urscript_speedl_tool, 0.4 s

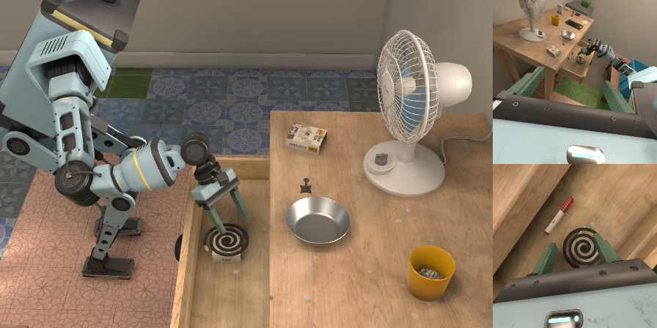R -44 1185 1100, 42 84 -36, -67 2 -74, 69. L -78 814 1780, 19 37 -91, -97 -6 -22, 110. Camera 2017, 0 67 74, 100 1 0

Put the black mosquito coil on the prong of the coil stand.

speedl(in_tool([0.000, 0.000, 0.000, 0.00, 0.00, 0.00]), a=5) # right
rq_move(106) # right
speedl(in_tool([0.000, 0.000, 0.000, 0.00, 0.00, 0.00]), a=5) # left
rq_move(0) # left
